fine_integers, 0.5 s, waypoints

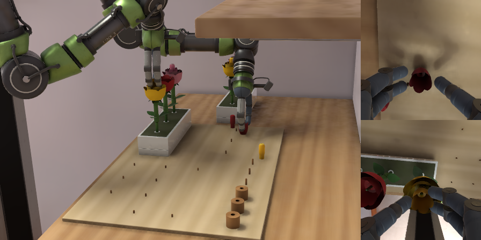R 380 66 213, -2 -1 -100, 18 -98 0, 22, tips 0 -20 146, 12 18 147, -12 19 147. L 592 231 44, 0 0 -100, 1 -100 0, 36, tips 0 27 145, 12 -26 146, -12 -26 146. Base. Camera 797 -1203 546, -25 91 -32, 97 25 -4
38005,6632,21272,31244,2823,-245,2161,0,-2016,14559,1152,1808,14660,-1151,1903,14658,59232,23131,4414,-31401,-213,-41,3627,0,2738,14513,1151,-2585,14599,-1152,-2612,14628,0,0,0

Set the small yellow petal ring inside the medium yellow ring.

37916,6538,20868,31243,2827,-238,659,0,-1725,14483,1152,1569,14589,-1151,1655,14569,59267,23136,4429,-31399,-221,-48,3626,0,2759,14514,1152,-2597,14628,-1152,-2642,14617,-12,13,1
